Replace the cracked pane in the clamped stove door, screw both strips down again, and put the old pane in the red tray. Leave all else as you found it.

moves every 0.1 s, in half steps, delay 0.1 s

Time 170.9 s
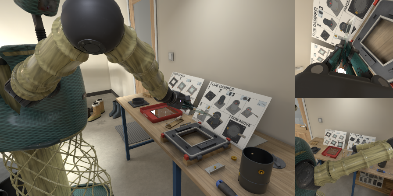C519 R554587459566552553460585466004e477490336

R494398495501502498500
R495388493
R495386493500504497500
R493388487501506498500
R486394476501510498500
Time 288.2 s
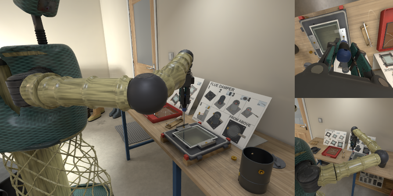C519 R551583467500600500512500599031e501536359

R500512500500606500500e500500500
R500512500500606500500e502504501
R502512501499606502500e502504504
R502512501499606502500e500502500
R500512500500608500500e500502500
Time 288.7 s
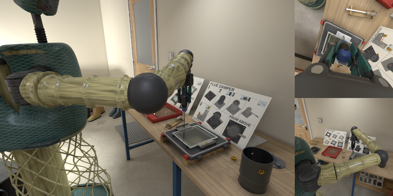C519 R551583467500600500588500547031e501536359

R501512498500608500500e500502500
R501512498500606500500e500502500
R503512500499606502500e500502500
R503514500500606503500e500500500
R500514500500606500500e500502500
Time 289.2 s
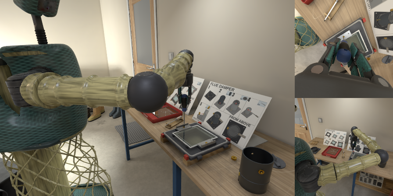C519 R551583467500600500588500453031e501535359

R500514500500608500500e500506497
R500514500502608501500e500508497
R501514498502606501500e498502496
R500514500502606501500e498500496
R500514500500608500500e500506497
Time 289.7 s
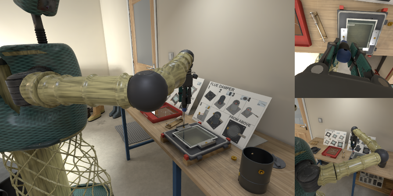C519 R551583467500600500510500401031e501534359

R500514500500606500500e500506497
R500514500502606501500e498500496
R500514500502608501500e498502496
R500514500500606500500e498502496
R499514502500604500500e498500496
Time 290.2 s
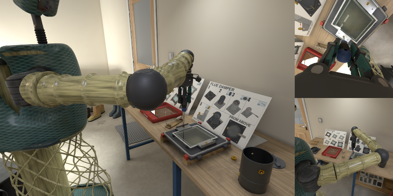C519 R551583466500600500423500437031e501533359

R499514502500600500500e500506497
R500514500500568500500
R502514501500530500500
hold
hold
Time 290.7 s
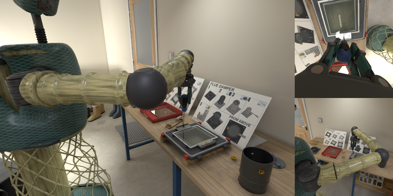C519 R551583467500600500400500500031e501532359

R500504500
R500496500501494498500
R500494500501460498500e498502496
R500494500500422500500e500504500
R500498500500402500500e502504504
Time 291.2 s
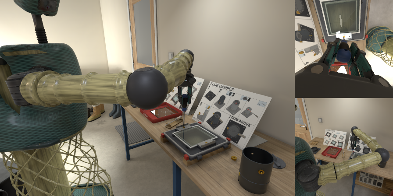C519 R551582467500600500401500488031e501532358

R502498501500396500500e502502504
R500500500500396500500e502504504
R499500502500396500500e500504500
R500500503500396500500e500504500
R500498503500396500500e502504504
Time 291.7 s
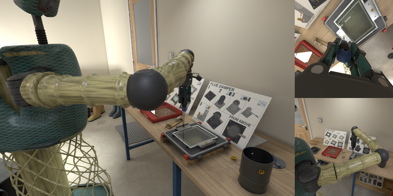C519 R551582467500600500453500412031e501533359

R500498503500396500500e502508501
R500500500500396500500e502508501
R500500500500396500500e500502500
R499502502500396500500e500506500
R500498503501396498500e500504500
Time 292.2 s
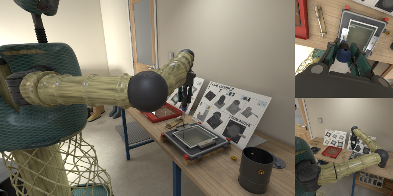C519 R551582467499600500547500412031e501535359

R499498502501396498500e500500500
R497500500500396500500e500502500
R499498502500394500500e500504500
R499500502500394500500e500502500
R499500502500396500500e500502500
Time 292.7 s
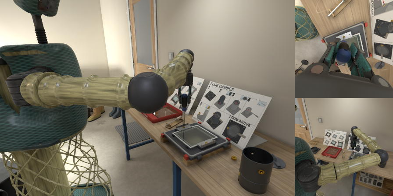C519 R551582467500600500599500490031e501535359

R500498500501396498500e500502500
R500498500501396498500e500504500
R498498499501396498500e500502500
R497498500500396500500e500502500
R499500502500396500500e500502500
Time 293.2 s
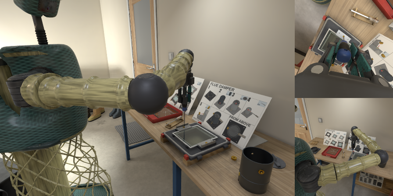C519 R551582467500600500564500577031e501536359

R499500502500400500500e500502500
R500506500500434500500
R500510500
R500510500500496500500
R499512502
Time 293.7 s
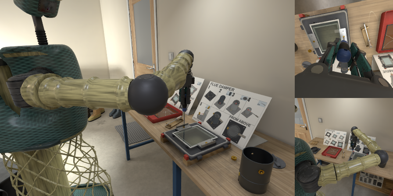C519 R551583467500600500501500600031e501537359

hold
hold
R500514500
hold
R500514500500506500500
R502514501500540500500e500504500
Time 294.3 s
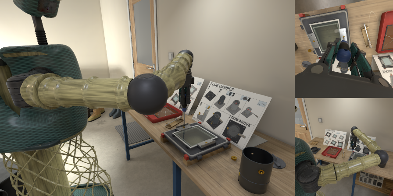C519 R551583467501600500500500600031e501536359

R502514501500580500500e500502500
R502514501500602500500e500502500
R502514501500606500500e500504500
R502514501500606500500e500504500
R502514501500608500500e500506497
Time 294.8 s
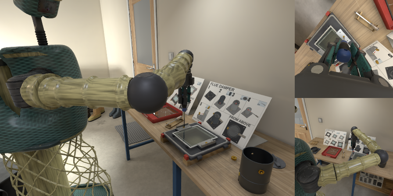C519 R551583467500600500563500578031e501536359

R503514500500608500500e500506497
R501514498500606500500e500502500
R500514500500606500500e498504496
R501514498500608500500e498500496
R503514500500608500500e498498496
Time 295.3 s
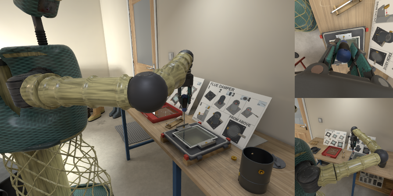C519 R551583467500600499600500491031e501535359

R502514501500606500500e500502500
R502514501500606500500e500502500
R501514498500608500500e500506497
R501514498500608500500e500506497
R501514498500606500500e498498496
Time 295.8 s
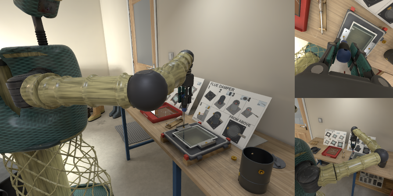C519 R551583467500600499547500412031e501534359

R500514500500606500500e498502496
R500514500500606500500e498500496
R500514500500608500500e498498496
R500514500500608500500e498500496
R500514500500606500500e498500496
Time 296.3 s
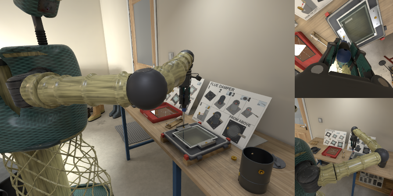C519 R551583467500600500453500412031e501532359

R500514500500606500500e498500496
R500514500500608500500e500504497
R500514500500602500500e500504497
R502514501500568500500
hold
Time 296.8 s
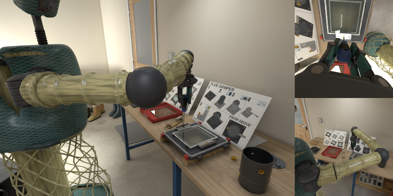C519 R551583467500600500401500488031e501531359

R499510502
hold
R500510500502502501500
R500502500
R499492502502496501500
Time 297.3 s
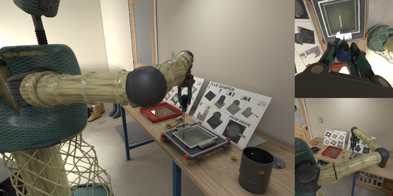C519 R551584467501600500400501500031e501531358

R499490502500462500500e500502500
R499492502500422500500e500504500
R500498503500402500500e502504504
R503498503500400500500e502504504
R502500504500398500500e502506504
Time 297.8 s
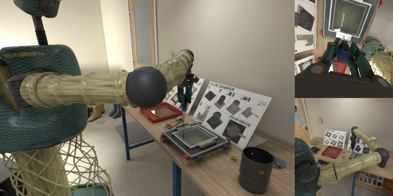C519 R551582467500600501411500454031e501531359

R500500503500396500500e502506504
R500498500500396500500e502508501
R500500500500396500500e502508501
R500500500500396500500e500502500
R499500502500396500500e500506500
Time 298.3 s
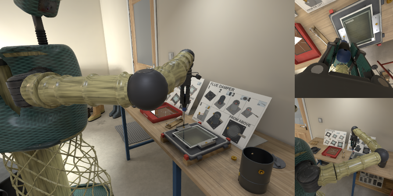C519 R552582467499600500488500401031e501533359

R499498502501396498500e500504500
R499500502501396498500e502508501
R500500500500396500500
R500500500500396500500e500502500
R499500502500396500500e500508500
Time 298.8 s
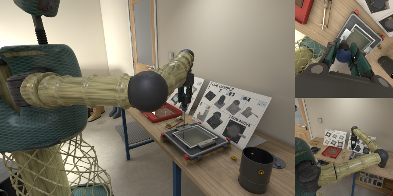C519 R551582467500600500576500435031e501534359

R500498500501398498500e500506500
R500502500501430498500
R497510500500472500500
R499510502
R500510500
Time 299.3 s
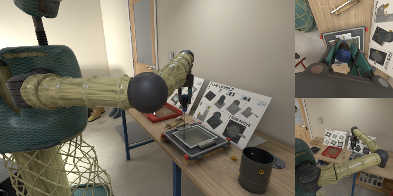C519 R551583467500600500600500500031e501535359

R500510500
hold
hold
R500510500499544502500e502510501
R500510500499588502500e502510501
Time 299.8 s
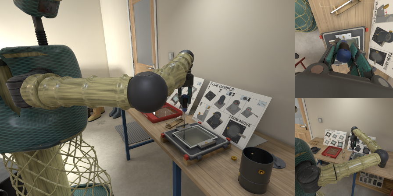C519 R551583467500600500600500496031e501535359

R500510500499606502500e500502500
R499510502499606502500e500502500
R500510500500606500500
R502506501500606500500e500498500
R500506500500606500500
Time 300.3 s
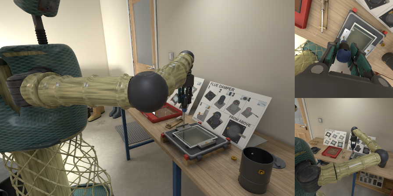C519 R551584467500600500554500416031e501535359

R500506500500606500500e500500500
R500506500499606502500e500502500
R499506502499602502500e500502500
R500500500500476500500e500500500
hold
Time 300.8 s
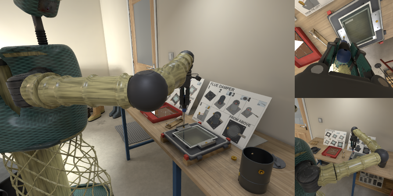C519 R551584467500600500471500404031e501534359

hold
hold
hold
R500480500
R504462498500500500500
R523454490504518501500e497484495
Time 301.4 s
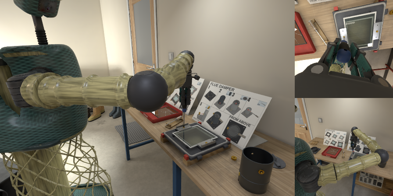C519 R551584467499600500499500400031e501534359

R542464480510538500500e494502485
R563494466516556503500e490516474
R579504459517566504500e488514473
R578502457517568504500e490514477
R571496462516564503500e492512481
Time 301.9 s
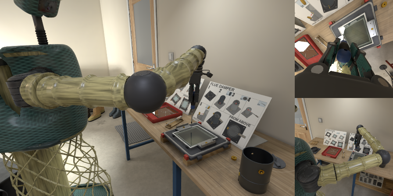C519 R565578460499599511461510408031e499534355

R557498471514550501500e492512481
R539500480510534500500e496510489
R519500489504518501500e498502496
R504500498
hold
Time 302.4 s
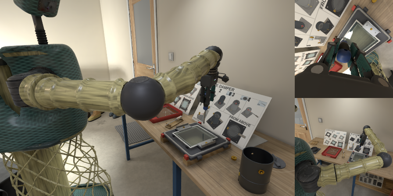C519 R578578452503598521429517432031e498536351

hold
hold
B501500505
B502500513
B504500523
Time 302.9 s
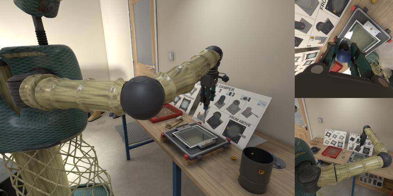C519 R578577453503598521429517432031e498536352

R501500506 B505500532
B506500541
R499500504 B508500549
B510500556
B511501563
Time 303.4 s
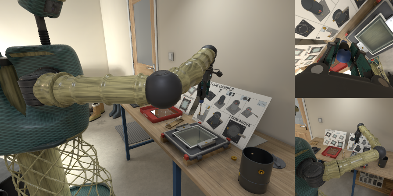C519 R580577483501598521438517423031e515536372

R500500503 B511501570
R499498504 B512501574
B513501577
B513501579
R499500502 B514501581
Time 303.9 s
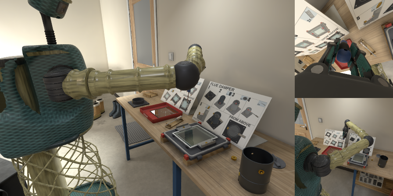C519 R574577541495598520461517410031e540536417

B514501582
B513501581
B513501579
R497496497501500498500 B513501575
R498498499 B512501571
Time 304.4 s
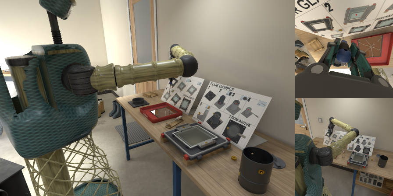C519 R548577603489598518490517402031e553536475

B511501566
B510501560
R498498499 B509501552
R500498497 B507501544
R503498497 B506501536
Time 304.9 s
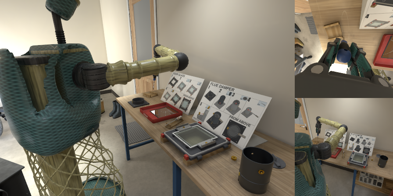C519 R515577645486598515513517402031e551536521

B505500528
B503500518
R503498497 B501500508
hold
hold
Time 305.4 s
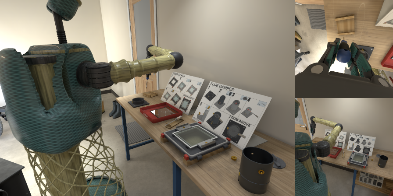C519 R501578658484598514522517404031e547536537

hold
hold
hold
R498498499
hold
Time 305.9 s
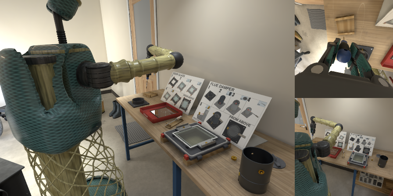C519 R501577658484598514522517404031e548536537

hold
R512506514502516504500
R527514530502534507500
R545522543504550511500e500516500
R556528552507562513500e500524503
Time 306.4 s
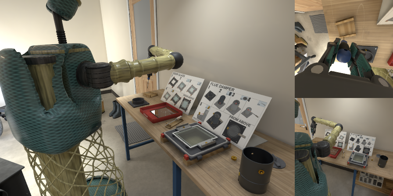C519 R506579662483597518505519402031e547536537

R566532555507568516500e500528503
R571532555506570518500e502522501
R577536551506572518500
R579534548508572519500e501524498
R577534541509568518500e501532498
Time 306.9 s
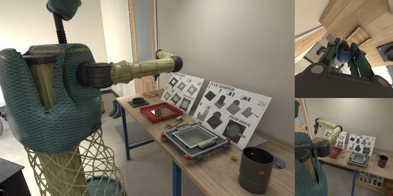C519 R525589676484593533443519420031e547542538

R572532535507560516505
R551532523506542512500
R530536511503522505500
R516534503
R510530498e502520494
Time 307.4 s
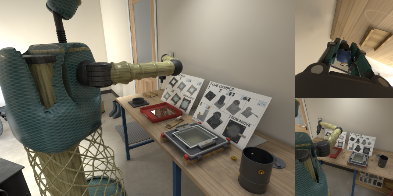C519 R539598682489590542415514449032e546548538

R509530492498502499500
R514532486495502496500
R523538472488502493500
R531550458479504488500
R535562456474504484500e496506505
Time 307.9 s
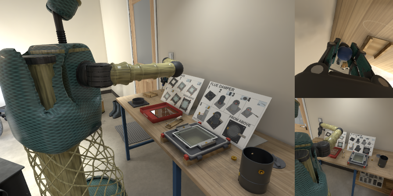C519 R544607677493592538415514450032e548551537

R534568461473504483500
R530576465474504484500
R527574473477504487500e482514529
R521572481479502488500e477524528
R516564490482502488500
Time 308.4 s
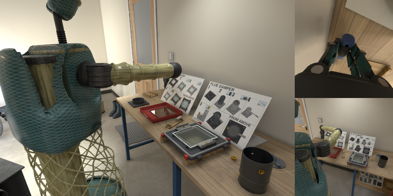C519 R552627668506599516414513450032e545553540

R509546495488502490500
R504528498492502494500
R501512498
R501504498
hold
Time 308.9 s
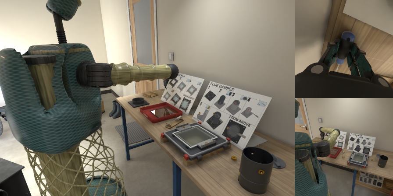C519 R554636667512599508415514450032e541556545

hold
R498502499498500499514
hold
hold
hold
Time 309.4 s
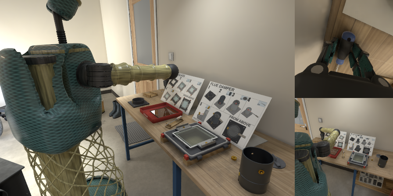C519 R554636667512599507415514450046e541557545

hold
R499498502
hold
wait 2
R497474497
R491448495500500500540e510480490
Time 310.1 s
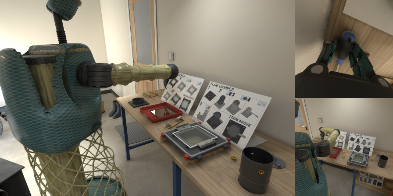C519 R554636667512599507415514450046e541556545

R482420493500500500540e514466486
R470410489500500500540e516456487
R452408487500500500533e514454488
R434412483499500502500e513458484
R430420482e509464489
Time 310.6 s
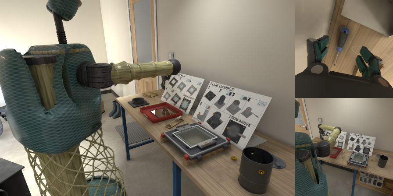C519 R548617665512599508415515450090e545547541

R433428485e503466493
R448444489e501472498
R463462491
R483480496
R493494499
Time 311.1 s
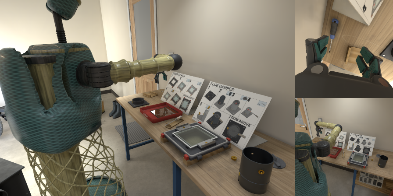C519 R532600661512599508415514450090e546539539

hold
hold
hold
hold
hold
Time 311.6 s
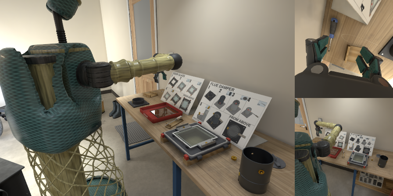C519 R532599661512599507415514450090e546538539

hold
hold
R500498500
hold
hold
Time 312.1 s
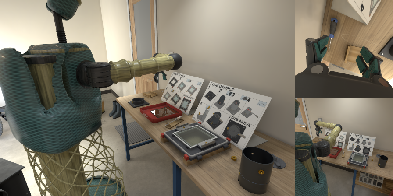C519 R532599661512599507415514450090e546538539

done
